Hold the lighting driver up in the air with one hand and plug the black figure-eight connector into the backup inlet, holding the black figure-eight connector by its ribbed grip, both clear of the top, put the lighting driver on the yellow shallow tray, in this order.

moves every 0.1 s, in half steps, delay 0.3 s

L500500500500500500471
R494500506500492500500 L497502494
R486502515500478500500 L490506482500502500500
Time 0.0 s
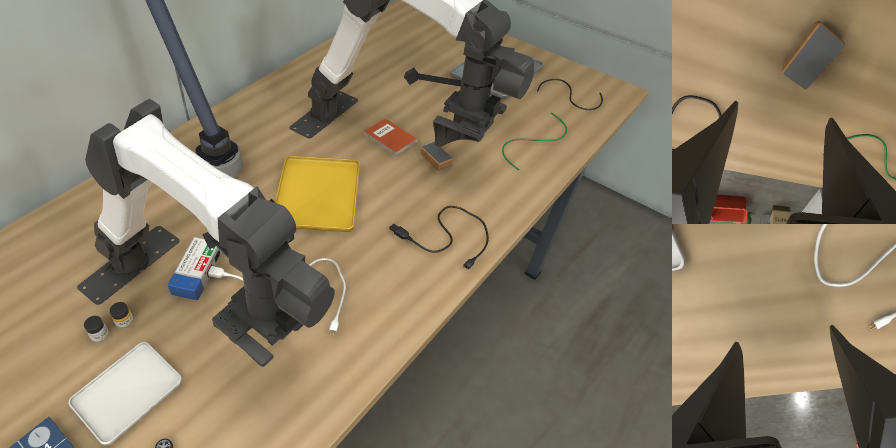C548 R463695365498600502563500578075 L556696481498600501563500578075

R475502527501460498500 L480510467
R468500539501442498500 L470516452500504500500
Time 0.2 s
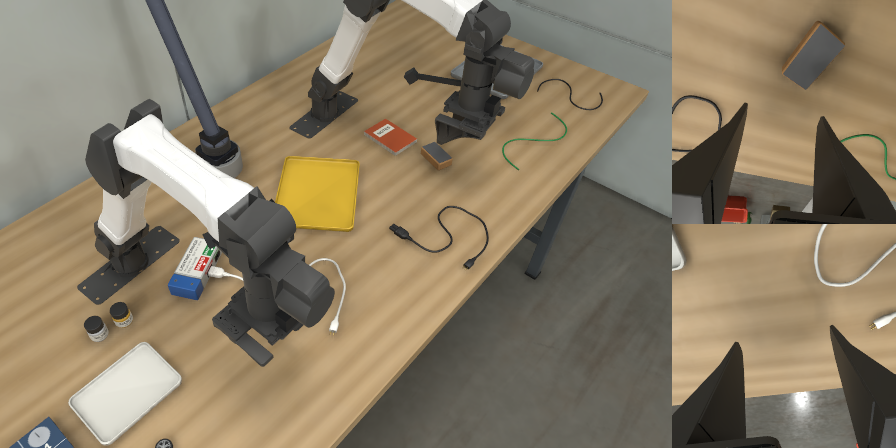C548 R463695365498600502562500579075 L556696480498600501563500578046

R461500547501430498500 L464520444502504501500
R457504549501424498500 L461522440502506501500
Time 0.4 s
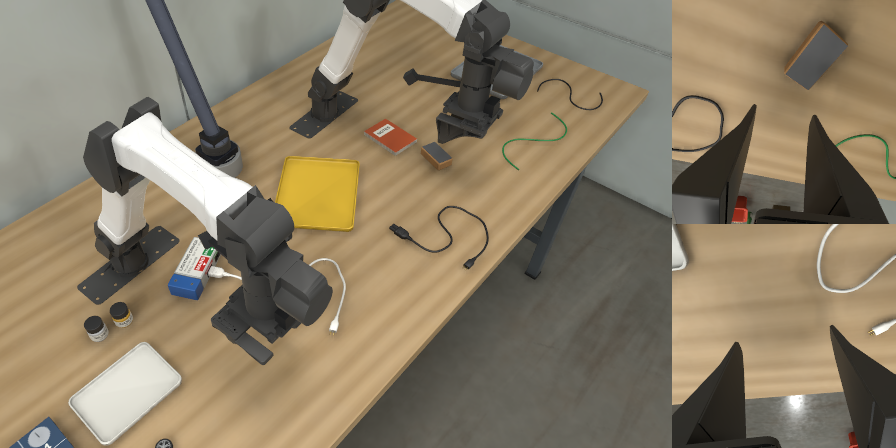C548 R461695367498600502554499584075 L554696478499600500563500578046

R455508548501424498500 L462522438
R455510548501424498500 L462520438500506500500
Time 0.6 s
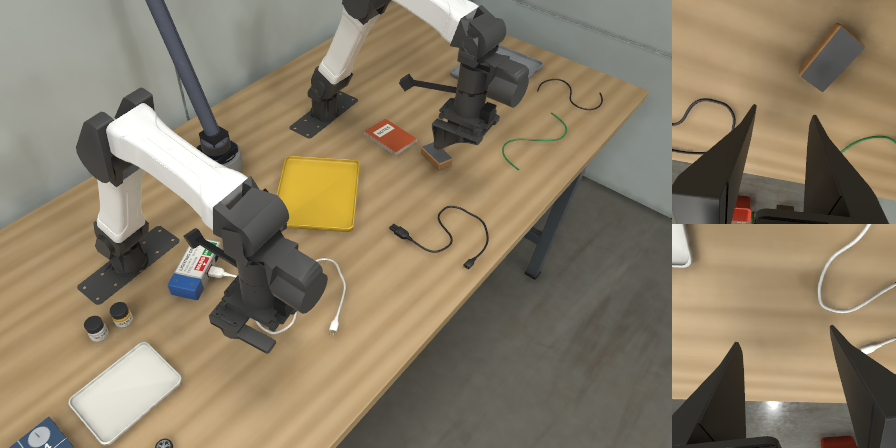C548 R458695371498600502536499593075 L551698474498600501564500577046

R455508548502422497500 L460520437
R457508549502422497500 L460522437500506500500
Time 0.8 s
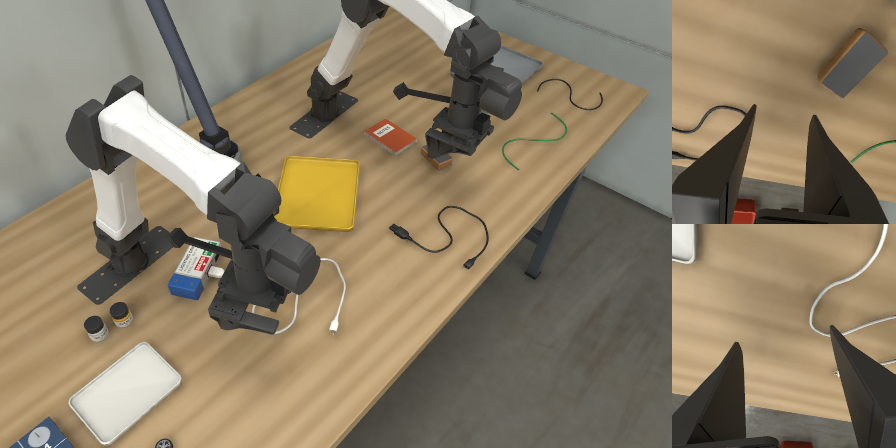C548 R454696375498600502514498599075 L548700469498600501566500576046

R458508547501422498500 L461522435
R460510548501424498500 L461524435500506500500
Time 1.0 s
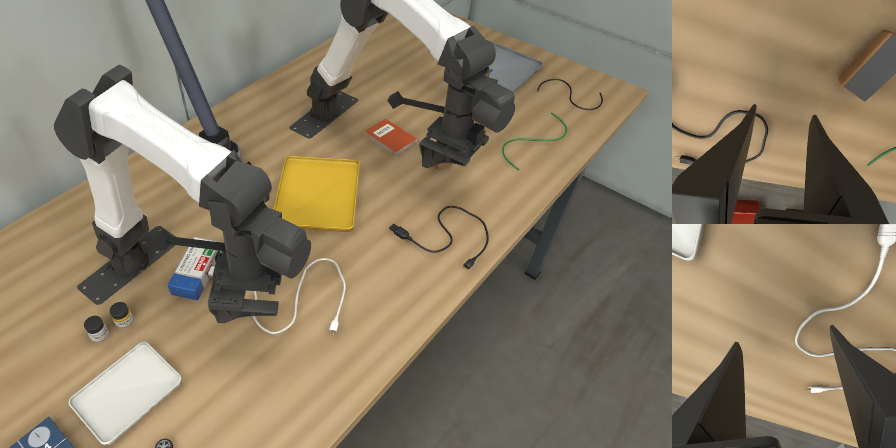C548 R451696378498600502498498600075 L545701465498600501566501575046

R457512549501424498500 L462524434
R455514548501424498500 L462524434500506500500
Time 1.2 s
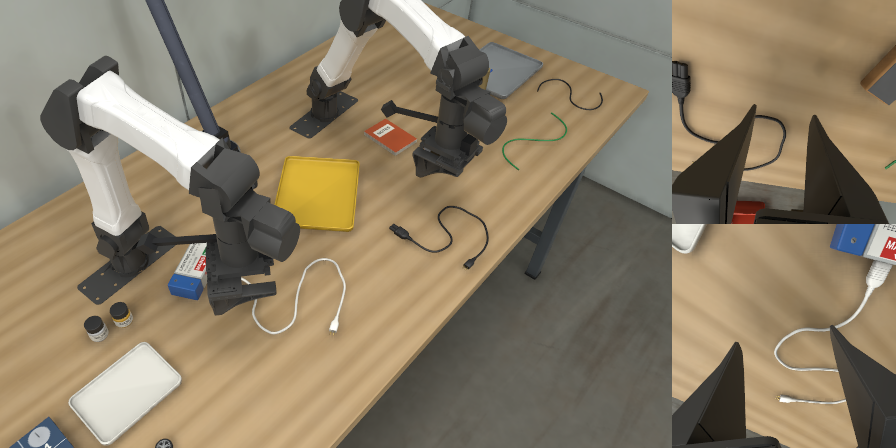C548 R447697383498600502469497595075 L541703458498600502568501573046

R455516548501422498500 L464524435
R458520547501422498500 L464524435500506500500
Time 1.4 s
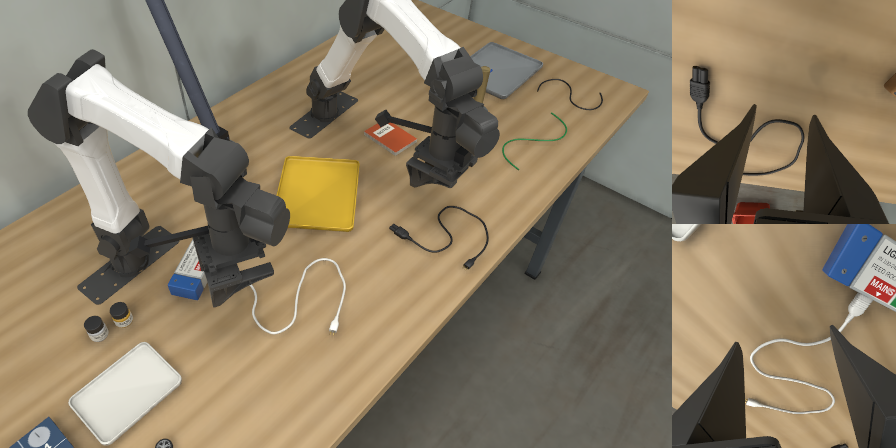C548 R443698387498600502449497586075 L538705453497600502569501572046

R460524544502426497500 L467524439
R463528539501432498500 L469526442500504500500
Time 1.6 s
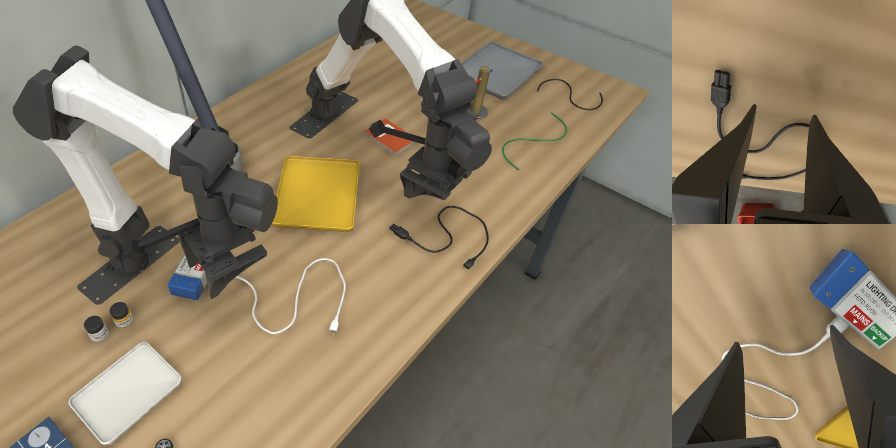C548 R439699391498600502430497572075 L535707447498600502570501571046

R470528531501442498500 L476524451500504500500
R480526523501452498500 L483522462
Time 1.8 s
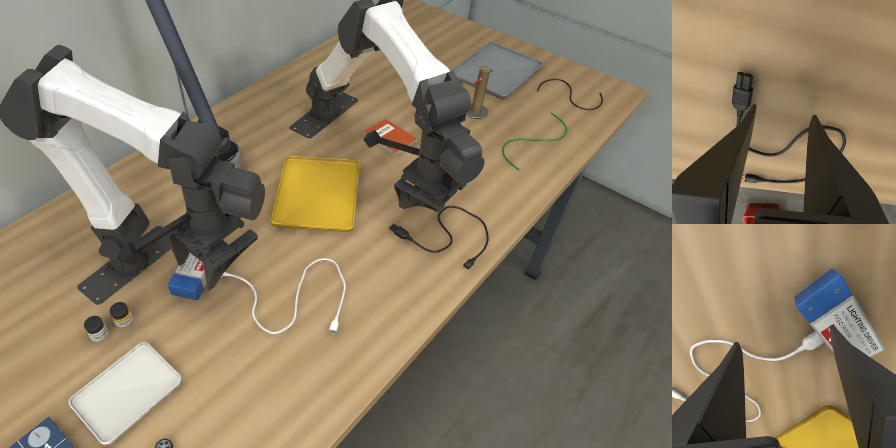C548 R436701395498600502416497554075 L532709442498600501571501570046

R487522513501464498500 L491518472
R493516508500476500500 L496512479
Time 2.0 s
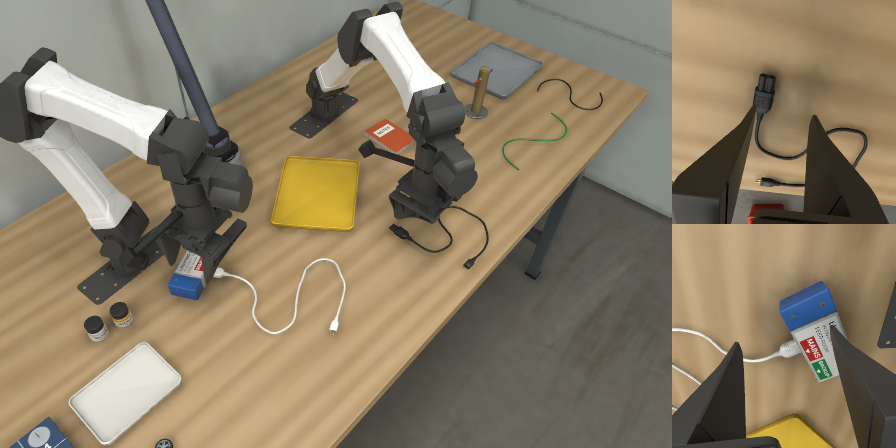C548 R433703398498600502408497538075 L530711438498600501572501569046

R498512503500484500500 L498508487500502500500
hold
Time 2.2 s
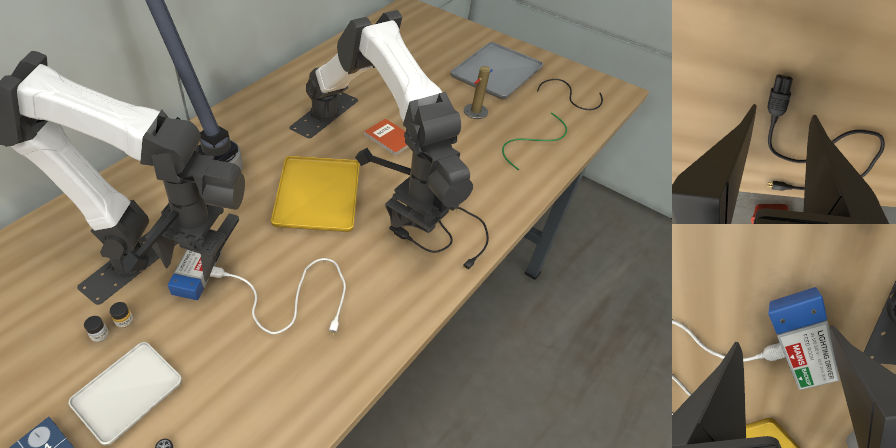C548 R432705400498600502404498527075 L529712435498600501572501569046

L498504496
hold
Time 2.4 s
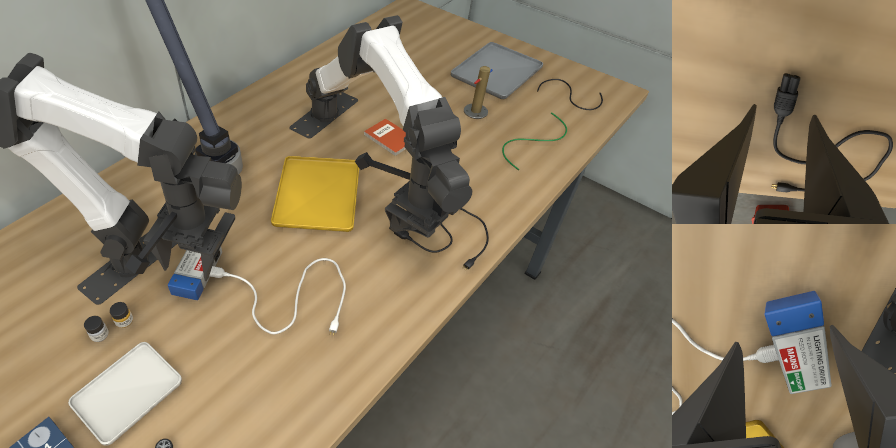C548 R431706400498600502403497522075 L529713434498600501573501569046

L498504499502500501492
R495506504 L500508500
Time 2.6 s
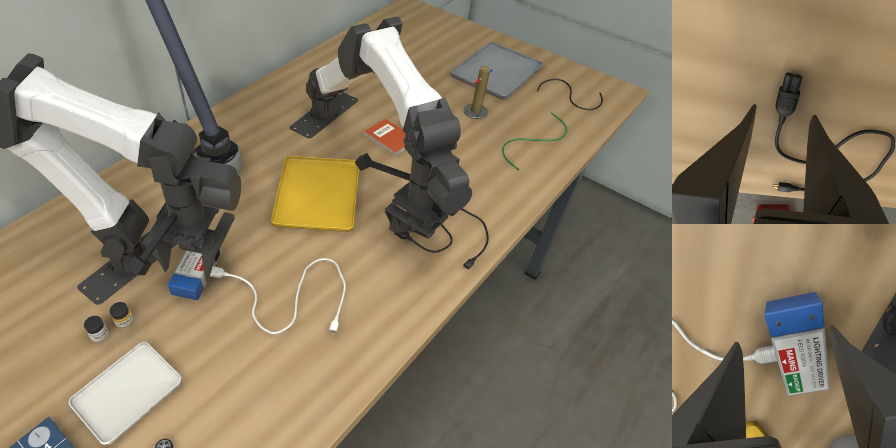C548 R431706400498600502402497521075 L529713433498600501573501569046

R491514511499500497500 L500516500502502501500
R488526516499504497500 L499524502502504501500
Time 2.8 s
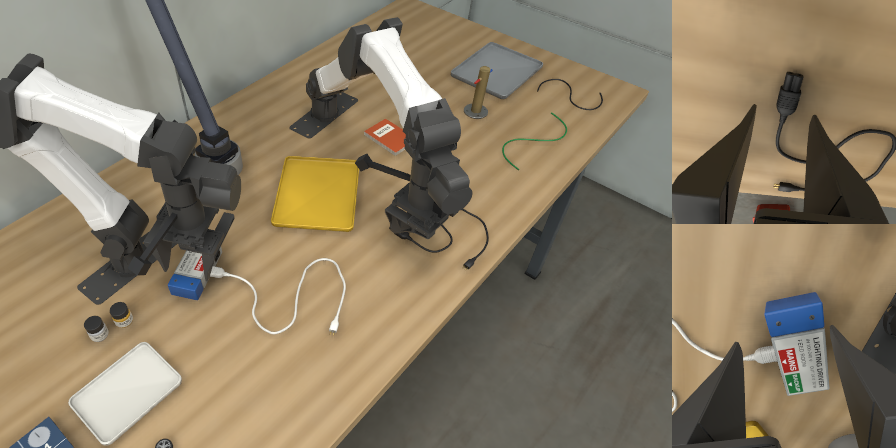C548 R431706400498600502402497521075 L529713433498600501573501569038

R488540521499506497500 L500532504503506499500
R492550518 L500538507
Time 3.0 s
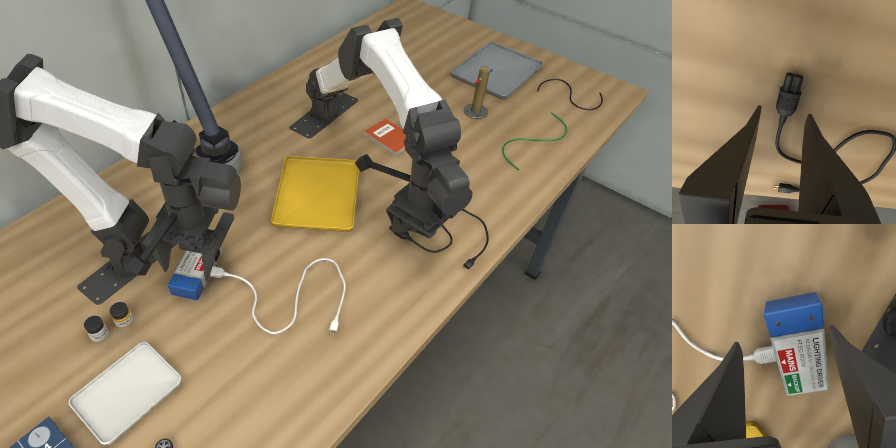C548 R431707401498600502402498521075 L530713433498600501573501569038

R494554515 L504538509
R497550510 L500534504
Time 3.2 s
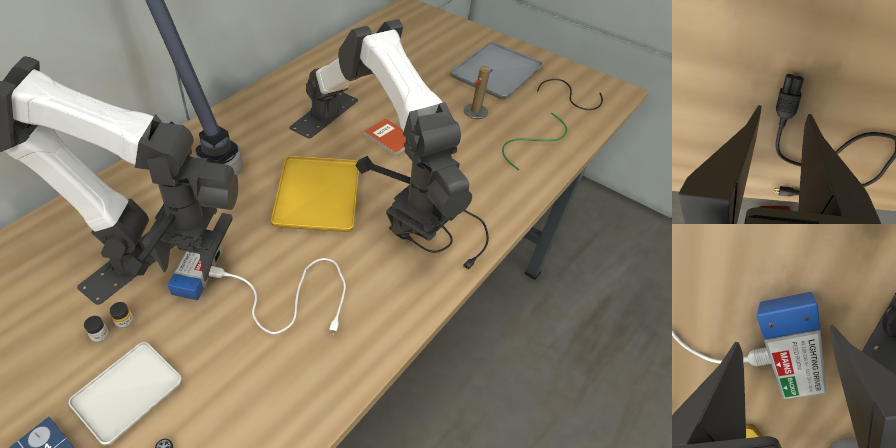C548 R430709402499600502402499522075 L530715433498600501573501568038

R499542506 L501528503502502501500
R501530503 L502520501
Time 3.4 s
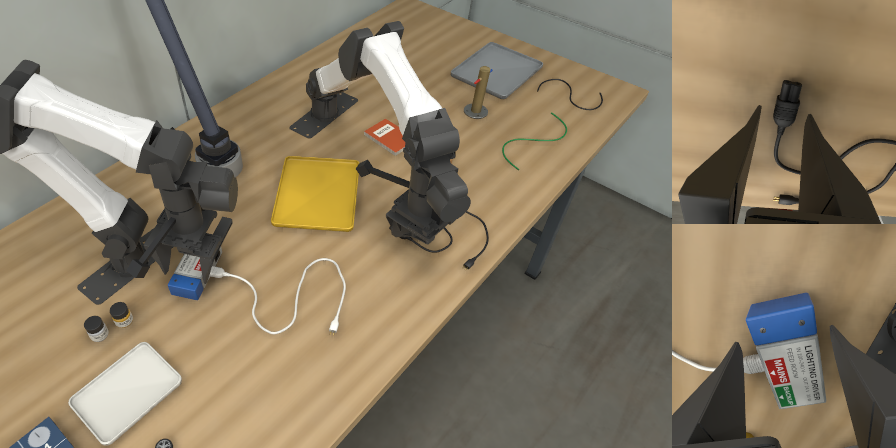C548 R429715404500600502403499523075 L530719434498600502574500567038

R499518502500500500460 L502516501503502499462
R497512501500500500460
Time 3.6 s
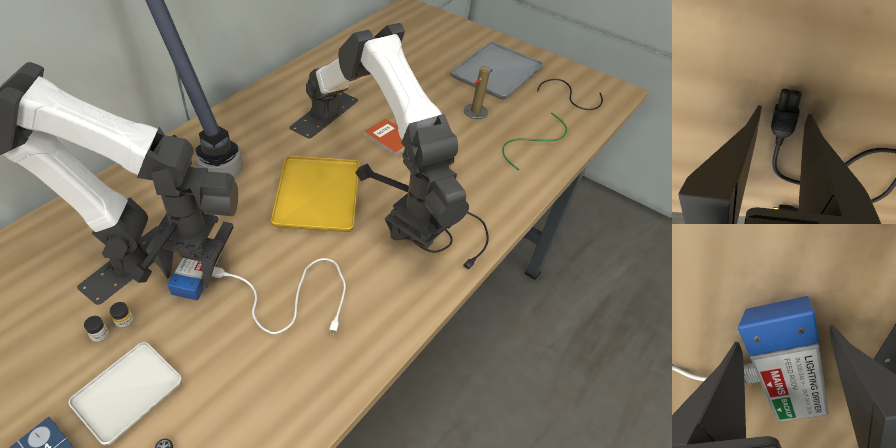C548 R429718404500600502403499523075 L530720434498600502574500567038

R497508501500500500460 L505518503
R497506501500500500490
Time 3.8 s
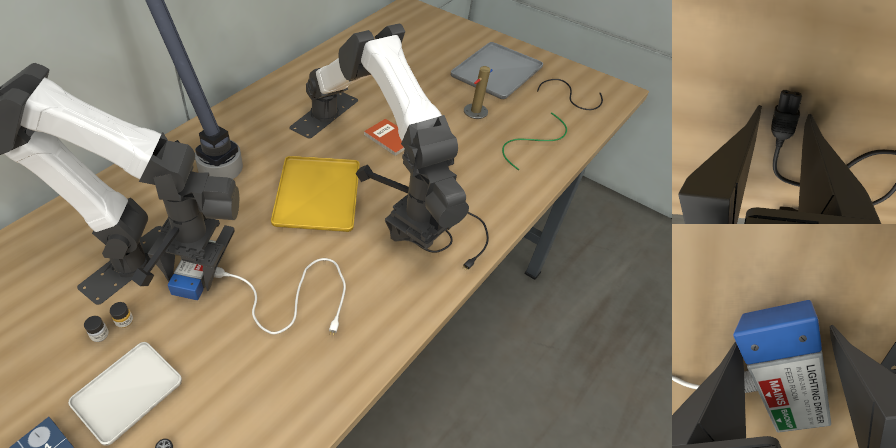C548 R429720404500600502403500523066 L529721434498600502575500566032

R497506501500500500490
R497506501500500500490 L502518504503500499500
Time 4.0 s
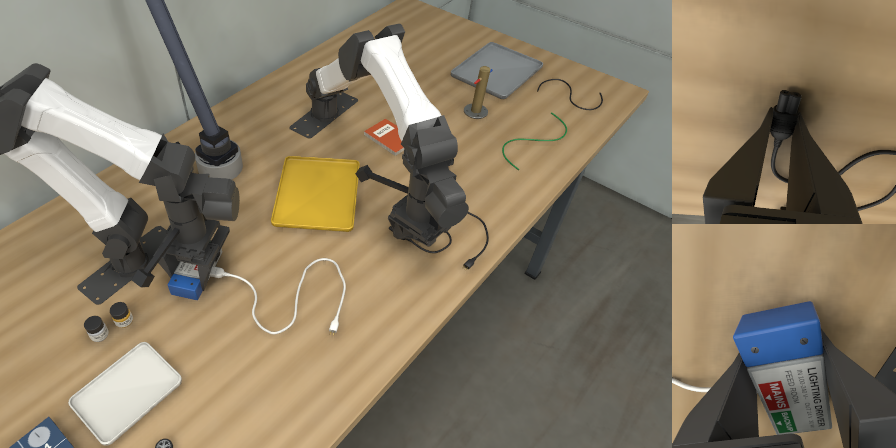C548 R429720404500600502403500524055 L530721434498600502574500567019

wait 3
R499486506 L501490505
R506466513502500501500 L499460506499500502500
R525444529514500499500 L495428509480494511500
R553432545527500493500 L486404504455488522500
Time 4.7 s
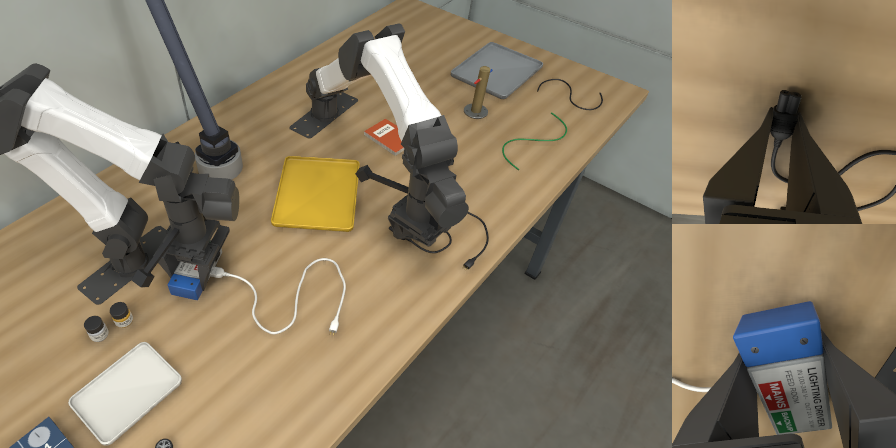C548 R429720404500600502403500523055 L529721434498600502575500567019

R568432561542500488500 L481388505437484528500
R574436571549498487500 L478384506431482531500
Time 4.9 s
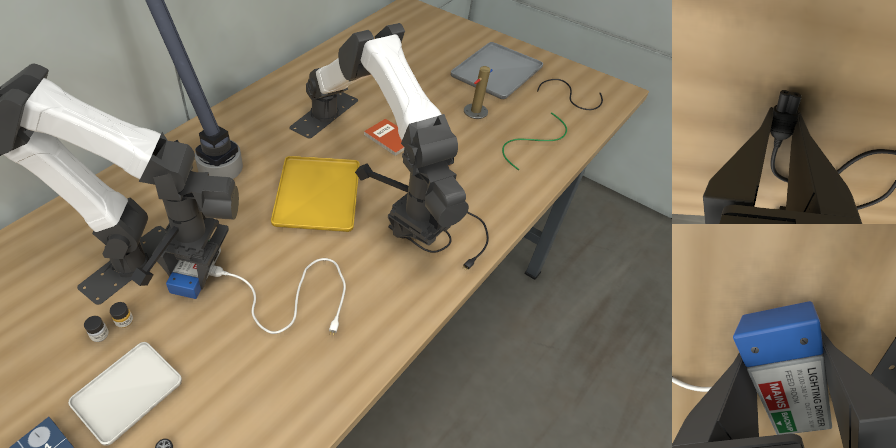C548 R429718406498600503403497523055 L529718435496600503574501567019

R575436577554498488500 L473392510431482534500
R580434577556498487500 L470400515432482537500
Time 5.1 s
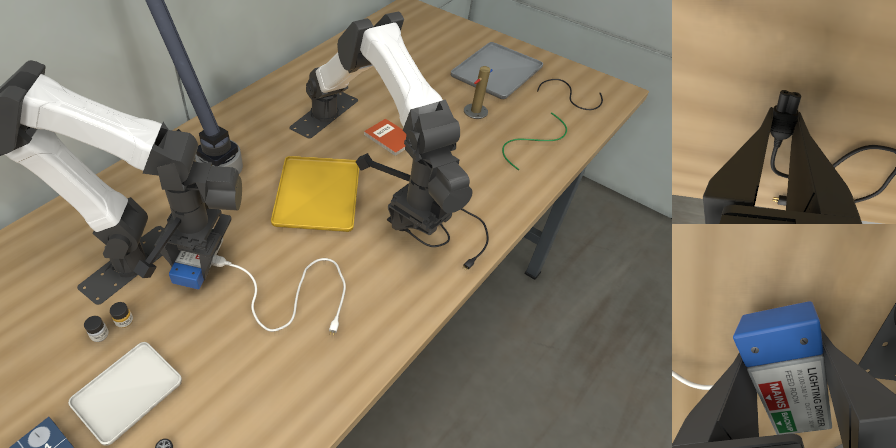C548 R433712409500599512403497523055 L528711436489599488571516569019

R583430576558498485500 L467404517434482538500
R584426575558498485500 L464404518432482537500
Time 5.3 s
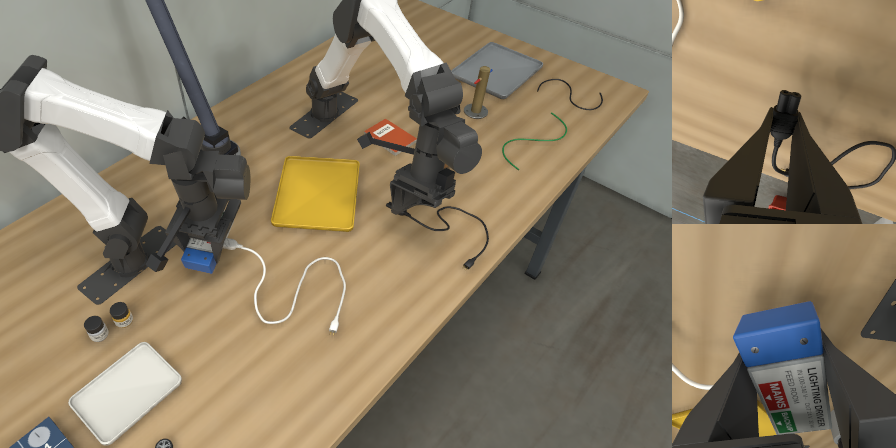C548 R439708416503596527403497522055 L526700435482593467565536567019

R581422571559498483500 L463402515432482537500
R580416568559496483500 L462400517430482536500
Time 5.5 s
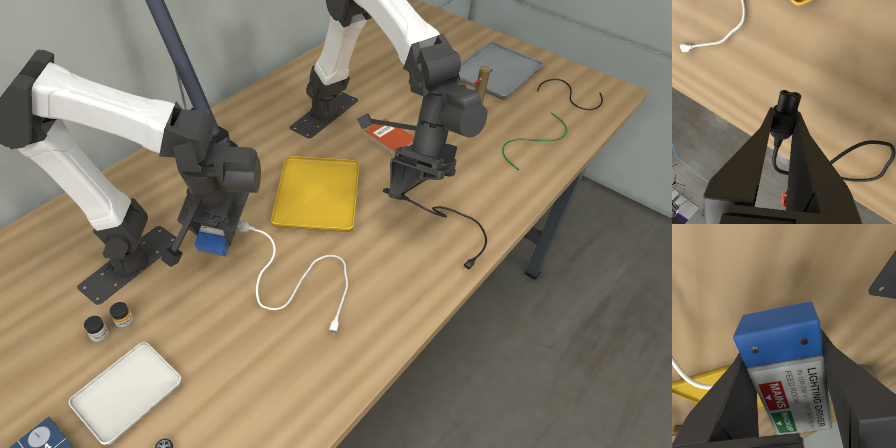C548 R445702422506591542402496521055 L524692437475582448556556561019

R581412564559496483500 L464400518431482534500
R581406564560496482500 L463400523430482536500
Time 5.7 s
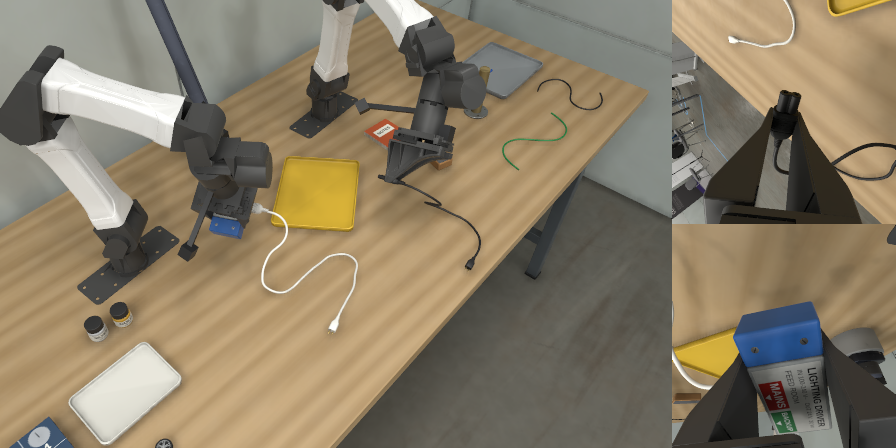C548 R452697428508582556402496520055 L521684438471567431546573551019

R579402563560496482500 L460400525433484535500
R574400560560496482500 L456404527433484535500
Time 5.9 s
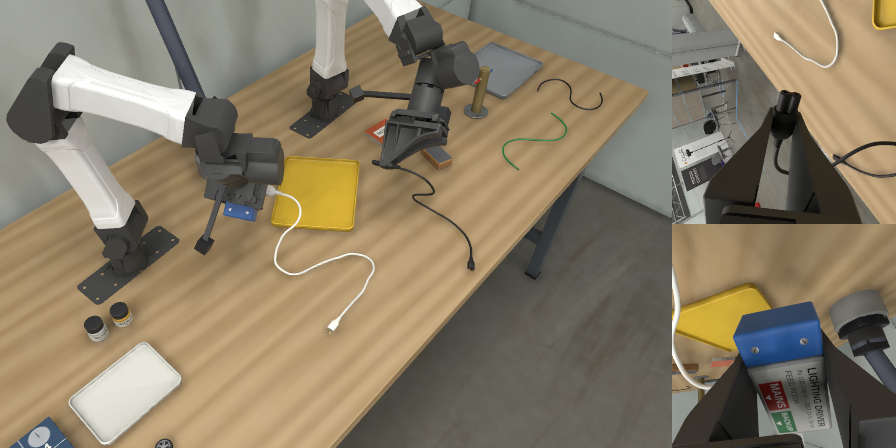C548 R458691434511572569402497519055 L518676439470548418535586537019

R568402550557496482500 L455410529437486532500
R561410538550496483500 L453422533443488529500
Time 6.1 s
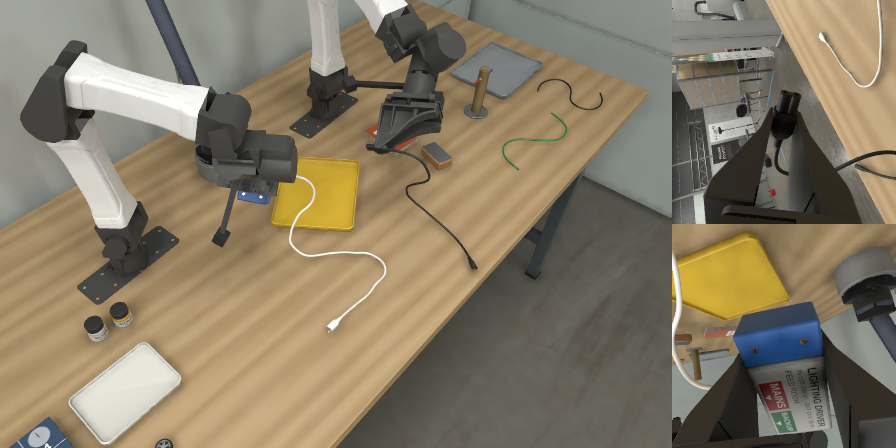C548 R465684439513559580402498517055 L516668440471526408525595520019

R548422528541498485500 L448434530454492524500
R533436522533498487500 L451448524465494516500
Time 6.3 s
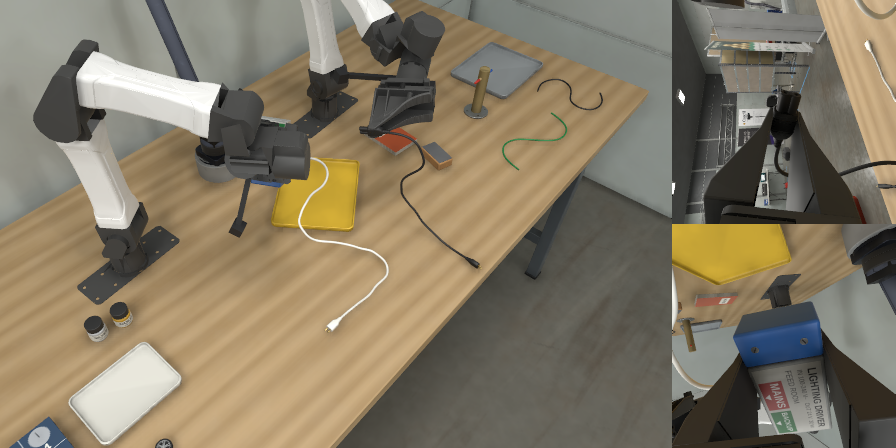C548 R471677443514545588401499516055 L513660442475505403514599502019

R519454516 L459464518479496508500
L470480512
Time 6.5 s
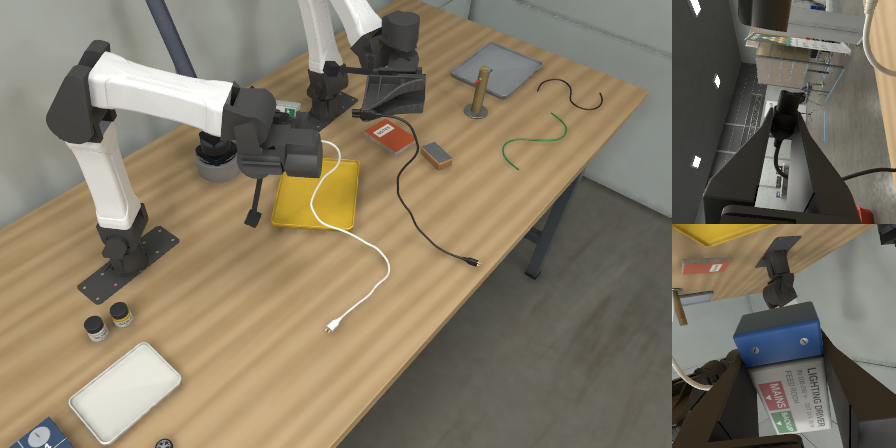C548 R476671446515533593401500515055 L509654444479488403506599486019

R505476503510500494500 L480488507
hold
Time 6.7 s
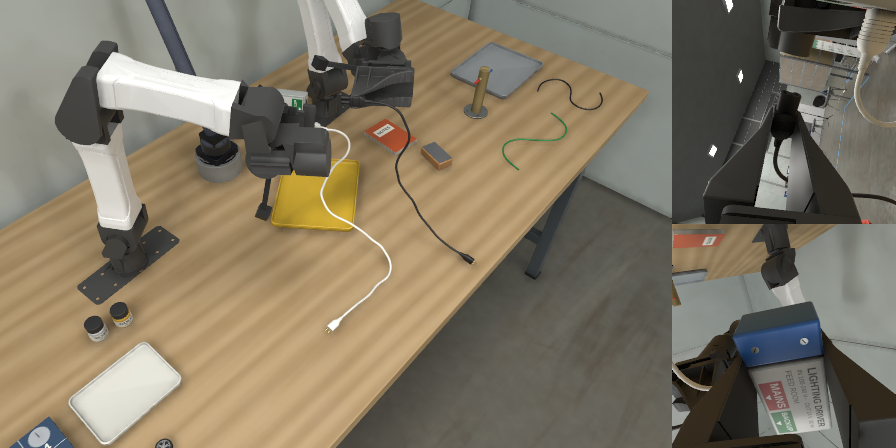C548 R478667448515526595401501515055 L505649446481477404501597477019

hold
hold
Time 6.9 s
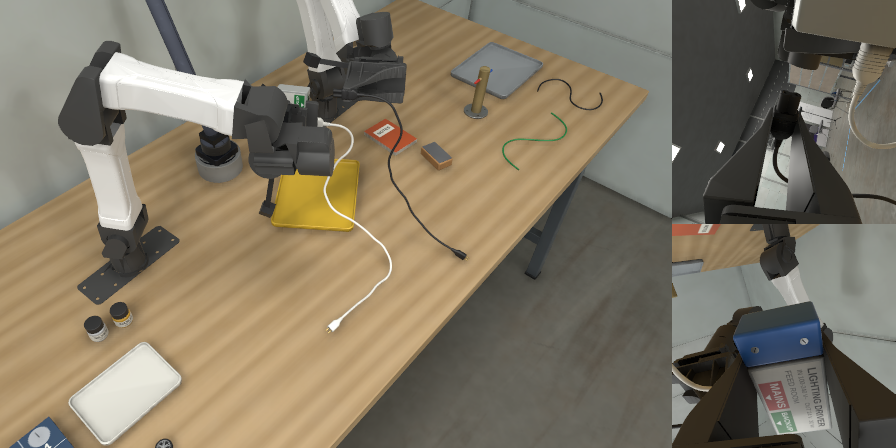C548 R479667448515525596401502515055 L502648447482475405501597475019

hold
hold
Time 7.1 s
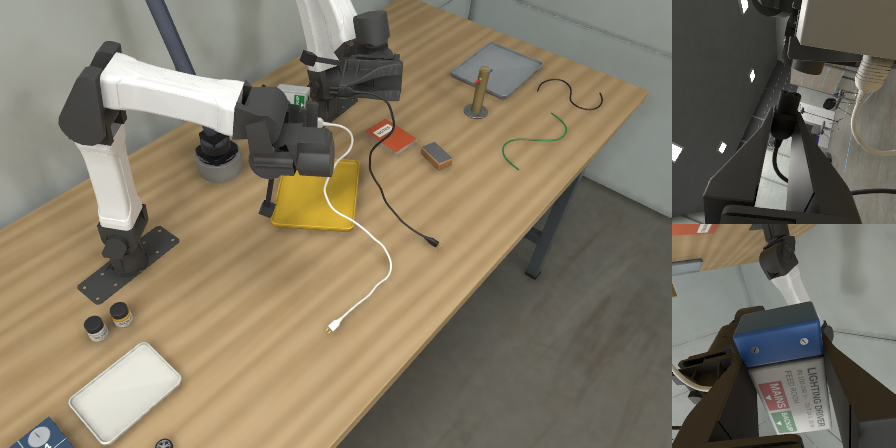C548 R479667448515525596401501515055 L502648447482475405501597474019

hold
hold
